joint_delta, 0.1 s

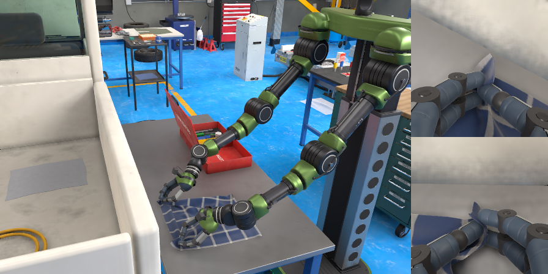R joints -11 44 28 62 -35 34, 849 -33 842, 81 -1 -59, 6 -99 8, 0, tips 0 -5 141, 12 7 145, -12 6 145. L joints 8 39 33 86 -45 30, 852 230 844, 80 -1 -60, 21 -93 30, 0, tips 0 8 145, 12 -3 146, -12 -3 146. Torso joints 625. Base. Camera 1128 1124 1703, -33 -84 -44, -93 36 2

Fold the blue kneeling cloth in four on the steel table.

R502501499500500500500t500517491i500484492m500486492 L500501499500501500500t500474484i500521488m500520489 B500500500
